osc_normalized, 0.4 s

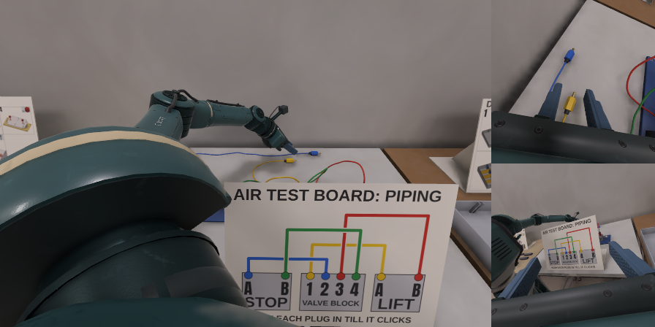R 352 -298 335, 20 98 -10, 96 -21 -16, 110. L 593 519 67, 68 -27 -68, -36 -93 1, 36. Base. Head 55 40. Camera 78 70 545, 43 63 -64, 82 -57 0

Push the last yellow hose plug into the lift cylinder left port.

[0.000, 0.000, 0.000, 0.000, 0.000, 0.000, -1.00, -0.020, -0.009, -0.071, 0.000, 0.000, 0.000, 0.34, 0.000, 0.000, 0.000, 0.000, 0.000]
